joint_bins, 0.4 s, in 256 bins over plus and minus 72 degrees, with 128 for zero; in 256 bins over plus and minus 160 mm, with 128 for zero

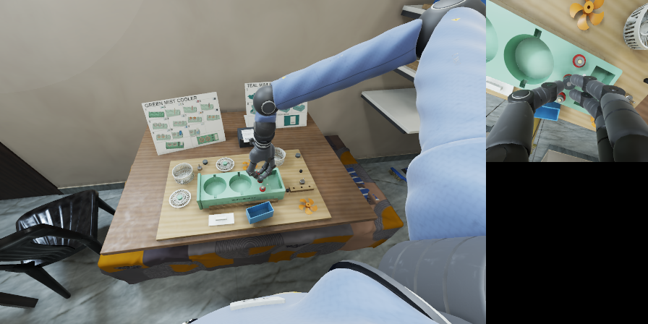R joints 108 45 -127 122 -64 -2 -119, 620 -265 939, 0 0 -100, 20 -98 0, 9, tips 0 -16 177, 15 15 178, -15 15 178. Torso joints 778. Base. Head -18 47. Camera 133 -31 1594, 65 -20 -73, -30 -95 0

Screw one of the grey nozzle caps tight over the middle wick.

126 128 129 128 128 127 129 15 128 128 128 128 128 128 128 128 128 127 128 128 128 128 128
